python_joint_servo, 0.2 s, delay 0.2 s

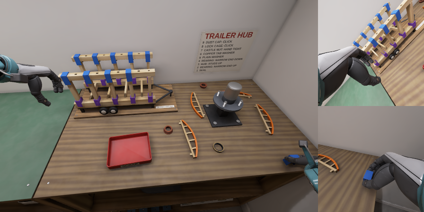R joints -19 36 13 120 -4 -72 112, 387 -501 37, 58 2 -82, 4 -100 0, 29, tips 15 21 125, 21 65 126, 5 66 126. L joints 92 81 -80 117 70 -67 39, 469 380 243, 0 0 -100, -100 0 0, 50, tips 15 -14 124, 22 -80 125, 4 -79 126. Torso joints 363. Base. Head 3 46. Camera 130 4 561, 70 4 -72, 5 -100 0
right.servo_j([-0.331, 0.633, 0.225, 2.100, -0.072, -1.263, 1.959])
right.gripper.move(0.029)
right.move_thumb(0.015, 0.021, 0.125)
right.move_index(0.021, 0.065, 0.126)
right.move_middle(0.005, 0.066, 0.126)
left.servo_j([1.610, 1.415, -1.396, 2.045, 1.226, -1.177, 0.689])
left.gripper.move(0.050)
left.move_thumb(0.015, -0.014, 0.124)
left.move_index(0.022, -0.080, 0.125)
left.move_middle(0.004, -0.079, 0.126)
torso.move(0.363)
base.move(0.000, 0.000, 0.000)
head.move(0.051, 0.800)

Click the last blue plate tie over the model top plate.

right.servo_j([-0.331, 0.637, 0.232, 2.107, -0.063, -1.271, 1.954])
right.gripper.move(0.011)
right.move_thumb(0.017, 0.045, 0.118)
right.move_index(0.020, 0.049, 0.121)
right.move_middle(0.005, 0.060, 0.123)
left.move_thumb(0.015, -0.013, 0.124)
left.move_middle(0.004, -0.080, 0.125)
